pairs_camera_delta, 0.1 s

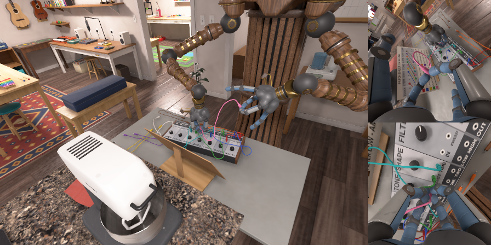R 107 45 1239, 10 78 62, 81 -43 41, 4, tips 0 -11 177, 14 0 179, -1 12 178, -10 0 178. L 276 -68 926, -67 29 68, 46 -56 69, 3, tips 0 11 163, 116 0 177, 0 -11 164, -116 0 177. Base. Camera 879, -9 -80 -59

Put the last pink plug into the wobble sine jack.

R: position x=+1 y=+2 z=+1 grip=-4 thumb thumb_x=+0 thumb_y=+27 thumb_z=-20 index index_x=-43 index_y=+0 index_z=-35 middle middle_x=+1 middle_y=-42 middle_z=-35 ring ring_x=+41 ring_y=+0 ring_z=-35 | L: position x=+0 y=+0 z=+0 grip=-3 thumb thumb_x=+0 thumb_y=-20 thumb_z=-18 index index_x=+0 index_y=+0 index_z=+0 middle middle_x=+0 middle_y=+30 middle_z=-29 ring ring_x=+0 ring_y=+0 ring_z=+0 | base forward=+0 left=+0 turn_left=+0.0
